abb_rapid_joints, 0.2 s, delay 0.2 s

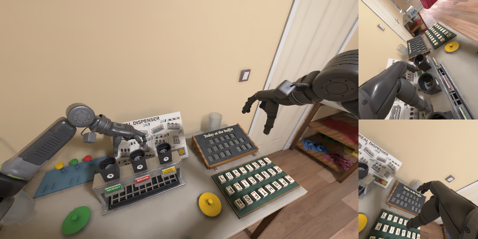R joints 92 53 -59 110 -106 82 -146, 498 -206 434, 16 6 -99, 92 36 17, 89, tips 15 -6 125, 24 98 126, 6 99 126, -10 40 66, -22 39 59. L joints 49 58 -29 106 88 -79 -20, 461 256 278, 4 -1 -100, -58 82 -3, 96, tips 15 12 123, 23 -102 126, 6 -106 125, -10 -41 66, -21 -39 60. Torso joints 344. Base. Head 8 32. Camera 94 -3 676, 83 12 -54, 13 -99 -1
T_ROB_R: MoveAbsJ [91.9,52.7,-58.6,110.2,-105.7,82.0,-146.2], vmax, fine, tool0;
T_ROB_R: g_MoveTo 89.3;
T_ROB_R: Set_thumb [15.1,-5.7,124.6];
T_ROB_R: Set_index [23.9,98.2,126.0];
T_ROB_R: Set_middle [5.9,99.0,125.6];
T_ROB_R: Set_ring [-9.8,40.3,66.1];
T_ROB_R: Set_little [-21.6,38.8,59.1];
T_ROB_L: MoveAbsJ [48.6,58.3,-29.2,106.3,87.8,-79.4,-20.3], vmax, fine, tool0;
T_ROB_L: g_MoveTo 96.0;
T_ROB_L: Set_thumb [15.4,12.4,122.9];
T_ROB_L: Set_index [23.1,-101.5,125.6];
T_ROB_L: Set_middle [6.2,-106.0,125.3];
T_ROB_L: Set_ring [-10.2,-40.5,66.3];
T_ROB_L: Set_little [-21.0,-39.2,59.9];
Set_torso [343.7];
Set_base [0.0,0.0,0.0];
Set_head [7.5,31.8];

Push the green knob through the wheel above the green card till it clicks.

T_ROB_R: MoveAbsJ [91.8,52.8,-58.6,110.0,-105.6,81.8,-146.6], vmax, fine, tool0;
T_ROB_R: Set_thumb [15.2,-5.6,124.6];
T_ROB_R: Set_index [23.9,99.1,125.9];
T_ROB_R: Set_middle [5.8,99.6,125.6];
T_ROB_R: Set_ring [-9.9,40.5,66.0];
T_ROB_R: Set_little [-21.4,38.8,59.1];
T_ROB_L: MoveAbsJ [48.8,58.0,-29.4,106.2,87.5,-79.5,-20.1], vmax, fine, tool0;
T_ROB_L: Set_thumb [15.3,12.5,122.8];
T_ROB_L: Set_index [23.5,-105.9,123.9];
T_ROB_L: Set_middle [6.4,-106.0,125.2];
T_ROB_L: Set_ring [-10.3,-40.3,65.9];
T_ROB_L: Set_little [-20.6,-39.3,60.0];
Set_base [-1.3,2.5,0.0];
